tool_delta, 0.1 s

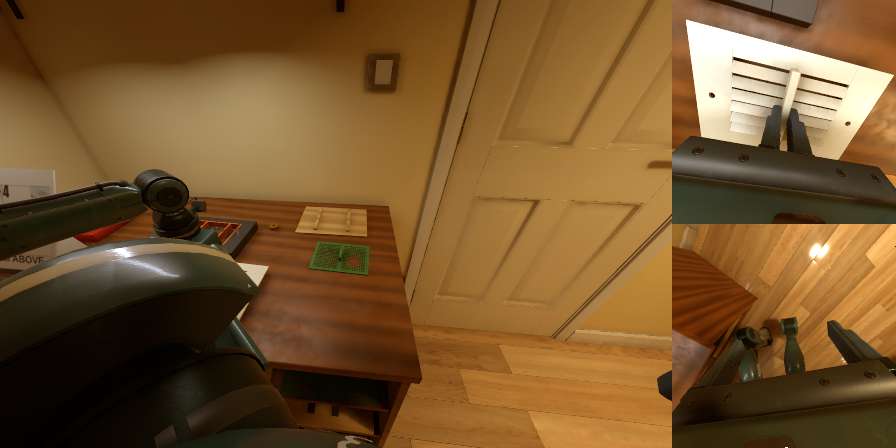R 365 246 48, 0 100 0, 71 0 -71, 110. L -288 371 337, 0 100 0, 99 0 -15, 10. Base. Head 45 34. Camera 414, 0 56 83, 100 0 0

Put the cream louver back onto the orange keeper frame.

R500500500 L500500477500500500491 B500500500
